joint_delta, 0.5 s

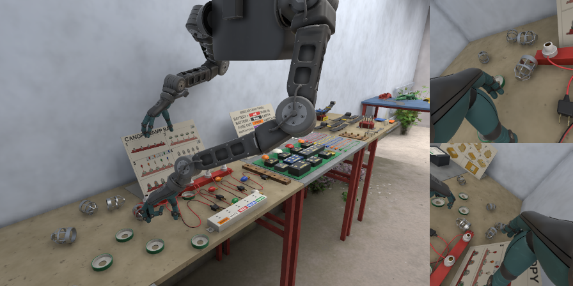R joints -59 27 9 143 9 -48 22, 250 -298 284, 0 0 -100, 100 0 0, 96, tips 15 -12 123, 21 106 124, 4 106 125, -13 107 122. L joints 21 14 -70 69 8 -32 30, 416 -37 66, -1 0 -100, -77 64 0, 76, tips 15 -1 125, 24 -92 126, 6 -92 125, -10 -40 66. Torso joints 670. Base. Camera 773 648 588, -63 -71 -32, -74 67 -2

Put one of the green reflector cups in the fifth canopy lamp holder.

L542521488474581527456499t500500500i500500500m500500500r500500499
